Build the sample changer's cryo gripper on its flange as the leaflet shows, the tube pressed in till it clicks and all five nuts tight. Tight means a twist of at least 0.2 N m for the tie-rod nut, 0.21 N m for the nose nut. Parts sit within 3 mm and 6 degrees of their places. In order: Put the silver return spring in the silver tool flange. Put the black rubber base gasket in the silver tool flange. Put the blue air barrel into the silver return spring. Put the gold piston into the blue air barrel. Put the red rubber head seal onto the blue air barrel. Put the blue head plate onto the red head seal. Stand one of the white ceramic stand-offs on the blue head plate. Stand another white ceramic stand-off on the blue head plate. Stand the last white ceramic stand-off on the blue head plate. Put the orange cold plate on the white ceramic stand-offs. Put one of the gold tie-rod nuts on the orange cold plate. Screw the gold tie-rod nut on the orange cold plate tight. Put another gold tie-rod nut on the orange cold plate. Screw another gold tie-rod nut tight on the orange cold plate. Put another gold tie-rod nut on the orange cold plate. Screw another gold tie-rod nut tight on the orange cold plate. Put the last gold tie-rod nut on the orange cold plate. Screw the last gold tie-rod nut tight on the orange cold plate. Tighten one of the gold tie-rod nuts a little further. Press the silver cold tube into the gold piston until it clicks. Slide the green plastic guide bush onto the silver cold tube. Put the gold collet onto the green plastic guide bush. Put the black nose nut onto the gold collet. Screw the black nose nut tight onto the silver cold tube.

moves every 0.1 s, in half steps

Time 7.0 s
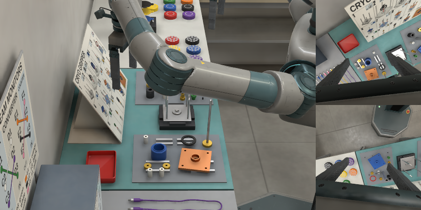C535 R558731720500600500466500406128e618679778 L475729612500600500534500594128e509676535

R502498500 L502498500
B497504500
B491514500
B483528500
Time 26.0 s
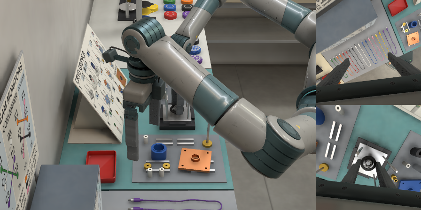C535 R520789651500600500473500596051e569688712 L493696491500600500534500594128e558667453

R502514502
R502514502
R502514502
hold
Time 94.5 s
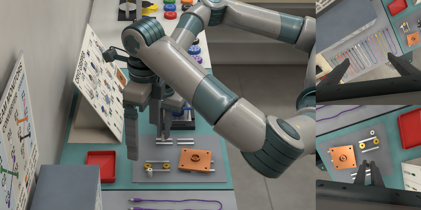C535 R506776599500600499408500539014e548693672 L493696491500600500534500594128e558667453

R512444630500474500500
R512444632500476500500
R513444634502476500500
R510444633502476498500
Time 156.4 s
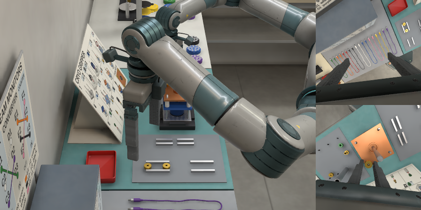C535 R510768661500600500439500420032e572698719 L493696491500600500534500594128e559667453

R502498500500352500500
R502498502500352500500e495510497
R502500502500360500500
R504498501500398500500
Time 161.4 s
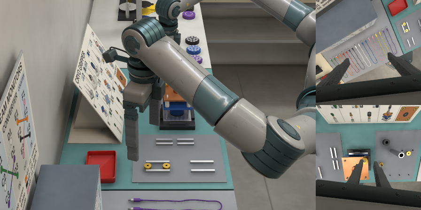C535 R510759665500600500516500599034e576684718 L493696491500600500534500594128e559667453

R503496561500454500500
R503506563500454500504
R503512563500452500500
R503516561500452500500
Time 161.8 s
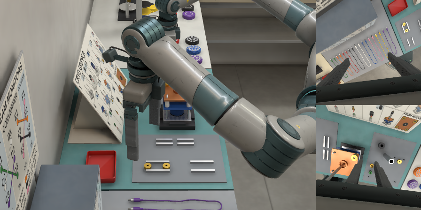C535 R510760676500600500487500599038e580687723 L493696491500600500534500594128e558667453

R503518563500452500500
R505518562500452500500
R505518562500452500500
R505516562500452502500
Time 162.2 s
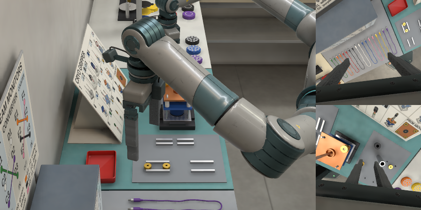C535 R510763684501600500463500593038e583691727 L493696491500600500534500594128e559667453

R503516563500452502500
R503516561500454502500e518516519
R503518563500454500500e516514515
R503518561500452500500
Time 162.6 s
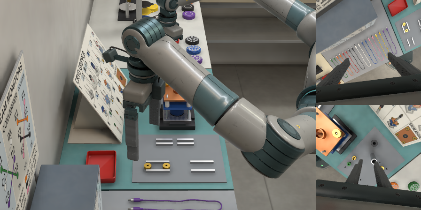C535 R510766694500600500440500580038e587694731 L493696491500600500534500594128e559668452

R503516563500452500500
R503516563500452500500
R503516563500452500500
R505518562500452500500
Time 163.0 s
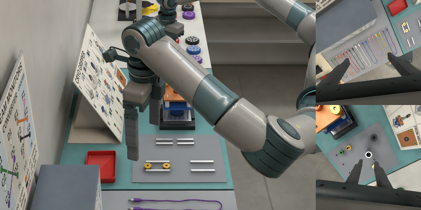C535 R510768704500600500420500560038e590697734 L493696491500600500534500594128e559668453

R505522562500452500500
R503528561500452502500
R503540561500452502500
R503556559500454502500
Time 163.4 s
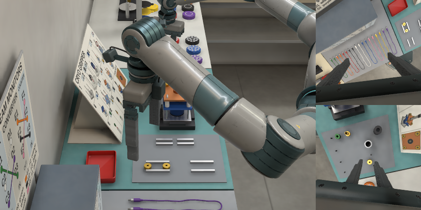C535 R510774716500600500406500533038e593701736 L493696491500600500534500594128e559668453

R503576551500462500500
R503588540502470500500
R503582524502482500500
R503564512
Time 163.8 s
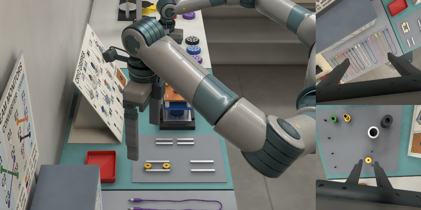C535 R510788722501600500402501518038e593708737 L493696491500600500534500594128e559668453

R503538505
R502518502
hold
hold
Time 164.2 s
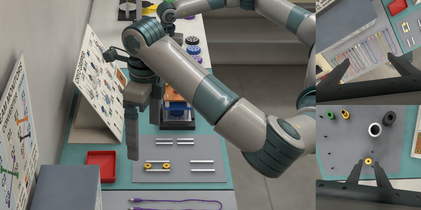C535 R510791722500600500401500517038e593711737 L493696491500600500534500594128e559668453

hold
R502508500
R503516497
R503524497
R503526497e495512497
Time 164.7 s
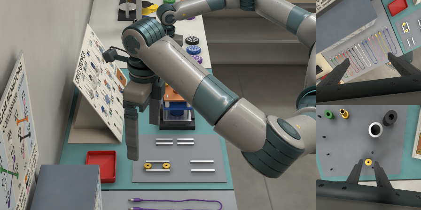C535 R510794722500600500401500517038e593712737 L493696491500600500534500594128e559668453

R502526500e493510495
R502522500e493508495
R502516500
hold
